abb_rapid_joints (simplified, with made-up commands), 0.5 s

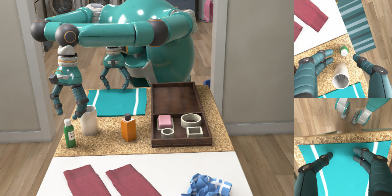R joints 115 34 -76 127 90 -89 -3, 304 18 830, 0 -1 -100, -50 87 -1, 50, tips 0 -34 146, 12 33 147, -12 33 147. L joints 120 40 -73 49 -95 88 -50, 714 142 919, 20 2 -98, 10 -100 0, 48, tips 0 33 145, 12 -32 146, -12 -32 146. Torso joints 369. Base. Camera 1402 868 1398, -77 -49 -42, -52 85 -4
T_ROB_R: MoveAbsJ [114.7,34.2,-75.7,126.7,89.7,-89.1,-2.7], v10, fine, tool0;
T_ROB_R: g_MoveTo 49.9;
T_ROB_R: Set_thumb [0.0,-34.2,145.7];
T_ROB_R: Set_index [11.5,32.8,146.7];
T_ROB_R: Set_middle [-11.5,32.8,146.7];
T_ROB_L: MoveAbsJ [119.9,40.3,-72.8,48.6,-94.8,88.3,-49.9], v10, fine, tool0;
T_ROB_L: g_MoveTo 48.0;
T_ROB_L: Set_thumb [0.0,33.3,145.3];
T_ROB_L: Set_index [11.5,-31.8,146.4];
T_ROB_L: Set_middle [-11.5,-31.8,146.3];
Set_torso [369.0];
Set_base [0.0,0.0,0.0];

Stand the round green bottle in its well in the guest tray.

T_ROB_R: g_MoveTo 50.4;
T_ROB_R: Set_thumb [0.0,-34.0,145.8];
T_ROB_R: Set_index [11.5,33.2,146.8];
T_ROB_R: Set_middle [-11.5,33.2,146.8];
T_ROB_L: MoveAbsJ [120.0,39.3,-72.8,47.0,-95.1,87.4,-50.9], v20, fine, tool0;
T_ROB_L: g_MoveTo 48.3;
T_ROB_L: Set_thumb [0.0,32.8,145.4];
T_ROB_L: Set_index [11.5,-31.4,146.3];
T_ROB_L: Set_middle [-11.5,-31.3,146.2];
Set_base [-0.2,0.0,0.0];
